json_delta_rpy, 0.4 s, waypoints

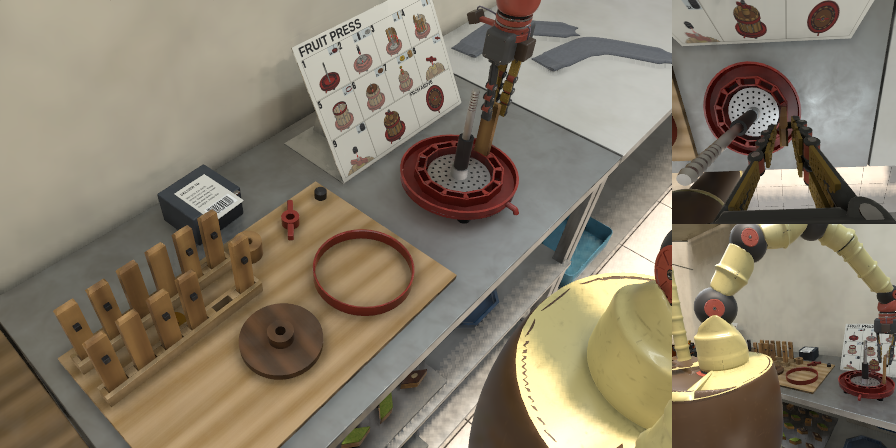R 588 -370 165, -1 0 -100, 13 -99 -1, 24. Base. Camera -13 509 884, 54 -43 -72, -61 -79 1

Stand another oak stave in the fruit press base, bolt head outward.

{"arm": {"position": {"x": 2.3, "y": 18.7, "z": 108.0}, "rotation": {"roll": -0.1, "pitch": -0.2, "yaw": 4.2}, "grip": 0.27}, "base": {"forward": 0.0, "left": 0.1, "turn_left": 0.0}}
